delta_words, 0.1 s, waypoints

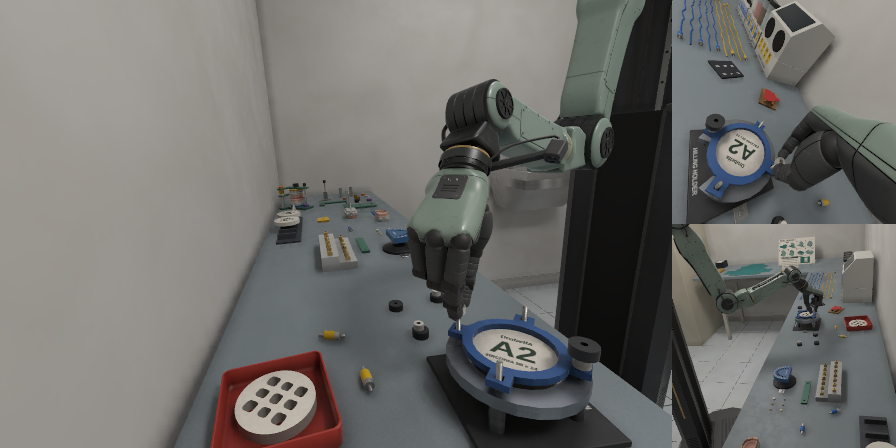R 137 206 361, 0 100 0, -64 0 -77, 1, tips 19 43 148, 21 71 150, 8 54 75, -14 51 67. Camera 317, -2 25 97, 100 8 0

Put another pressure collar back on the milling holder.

R down 10 cw 1 close 1t501509497i501490497m500499501r500500501
